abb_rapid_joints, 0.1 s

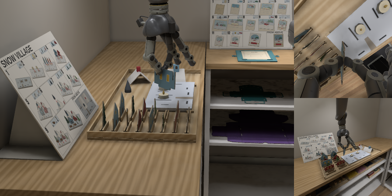R joints -44 43 -48 105 -125 -61 -50, 584 58 151, -3 -3 -100, -72 -69 4, 0, tips 0 -10 175, 30 100 175, 0 9 177, -30 108 170. Torso joints 798. Base. Camera 525 1552 531, 7 -95 -31, -100 -7 -2
MoveAbsJ [-43.8,42.9,-48.5,104.9,-125.4,-61.3,-49.5], vmax, fine, tool0;
g_MoveTo 0.0;
Set_thumb [0.0,-10.1,174.6];
Set_index [30.3,99.9,174.6];
Set_middle [0.0,8.9,177.2];
Set_ring [-30.3,108.3,170.1];
Set_torso [798.5];
Set_base [0.0,0.0,0.0];

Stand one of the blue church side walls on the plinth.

MoveAbsJ [-41.2,42.9,-47.3,104.3,-127.3,-60.4,-59.3], vmax, fine, tool0;
Set_thumb [0.0,15.4,159.3];
Set_index [30.3,99.5,174.8];
Set_middle [0.0,-31.4,149.5];
Set_ring [-30.3,108.9,169.8];
